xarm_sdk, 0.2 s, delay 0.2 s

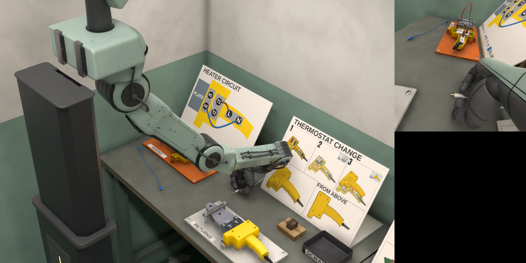R 577 35 -1, -38 3 -92, 27 96 -8, 6, tips 22 39 129, 24 74 130, 8 52 89, -14 48 80. Camera -674 -1139 1396, 56 62 -55, 74 -67 -1
arm.set_servo_cartesian([577.5, 34.9, -1.2, -174.9, -21.9, 162.3])
arm.set_gripper_position(42)
arm.move_thumb(22.0, 38.5, 128.8)
arm.move_index(24.1, 74.3, 130.4)
arm.move_middle(8.3, 52.4, 89.5)
arm.move_ring(-13.8, 48.4, 79.9)

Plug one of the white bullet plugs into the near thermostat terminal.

arm.set_servo_cartesian([577.9, 33.3, -2.3, -174.7, -21.9, 162.3])
arm.set_gripper_position(0)
arm.move_thumb(22.1, 44.3, 128.8)
arm.move_index(24.2, 67.0, 131.2)
arm.move_middle(8.3, 52.6, 89.0)
arm.move_ring(-13.8, 48.4, 79.6)
